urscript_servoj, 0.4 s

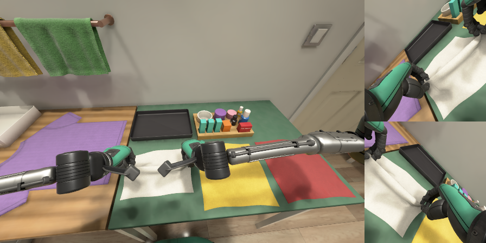R joints 84 47 -100 136 32 -79 87, 383 -56 843, -1 0 -100, 98 18 -1, 0, tips 15 45 122, 23 56 125, 5 54 123, -11 43 56, -22 42 51. L joints 81 70 -98 143 32 -68 75, 379 154 840, -1 1 -100, -99 17 2, 0, tips 17 -46 121, 24 -58 125, 5 -55 124, -10 -43 56, -22 -42 51. Torso joints 228. Base. Head -5 36. Camera 149 -8 1282, 71 -7 -70, -9 -100 1
servoj([1.4691, 0.8192, -1.7395, 2.3798, 0.5574, -1.3867, 1.5187]) # right
rq_move(255) # right
set_thumb([0.015, 0.045, 0.122]) # right
set_index([0.023, 0.056, 0.125]) # right
set_middle([0.005, 0.054, 0.123]) # right
set_ring([-0.011, 0.043, 0.056]) # right
set_little([-0.022, 0.042, 0.051]) # right
servoj([1.4161, 1.2293, -1.7125, 2.4879, 0.5520, -1.1837, 1.3017]) # left
rq_move(255) # left
set_thumb([0.017, -0.046, 0.121]) # left
set_index([0.024, -0.058, 0.125]) # left
set_middle([0.005, -0.055, 0.124]) # left
set_ring([-0.010, -0.043, 0.056]) # left
set_little([-0.022, -0.042, 0.051]) # left
set_torso([0.228])
set_base([0.000, 0.000, 0.0000])
set_head([-0.0874, 0.6296])

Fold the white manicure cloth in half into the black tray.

servoj([1.5313, 0.8258, -1.7110, 2.3808, 0.6429, -1.3891, 1.4932]) # right
set_thumb([0.019, 0.066, 0.111]) # right
set_index([0.021, 0.043, 0.120]) # right
set_middle([0.005, 0.044, 0.118]) # right
set_ring([-0.011, 0.043, 0.055]) # right
set_little([-0.021, 0.041, 0.052]) # right
servoj([1.4613, 1.2344, -1.6625, 2.4877, 0.6424, -1.1946, 1.2649]) # left
set_thumb([0.019, -0.066, 0.111]) # left
set_index([0.021, -0.045, 0.120]) # left
set_middle([0.005, -0.044, 0.119]) # left
set_head([-0.0873, 0.6281])
